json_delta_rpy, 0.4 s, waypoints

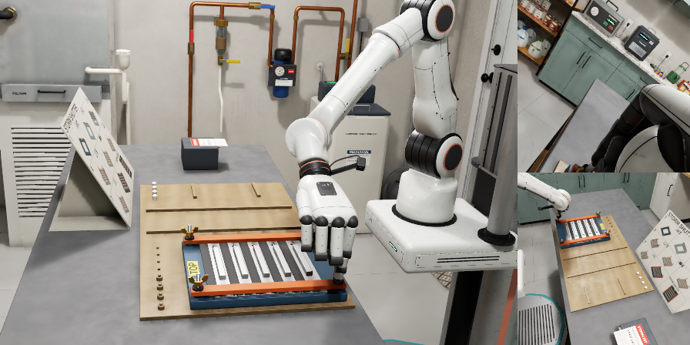R 431 381 74, 0 24 -97, 0 97 24, 0, tips 30 63 114, 24 69 177, 9 62 106, -14 57 94, -31 55 85. Base. Camera 796 1361 645, -19 -92 -34, -98 18 5

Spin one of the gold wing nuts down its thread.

{"arm": {"position": {"x": 6.9, "y": -29.0, "z": -0.1}, "rotation": {"roll": 0.2, "pitch": -0.2, "yaw": -0.1}, "thumb": {"thumb_x": 0.0, "thumb_y": 0.1, "thumb_z": 0.0}, "index": {"index_x": -0.2, "index_y": 0.0, "index_z": 0.4}, "middle": {"middle_x": 0.0, "middle_y": 0.0, "middle_z": -0.1}, "ring": {"ring_x": 0.0, "ring_y": 0.0, "ring_z": -0.1}, "little": {"little_x": 0.0, "little_y": 0.0, "little_z": -0.1}}}
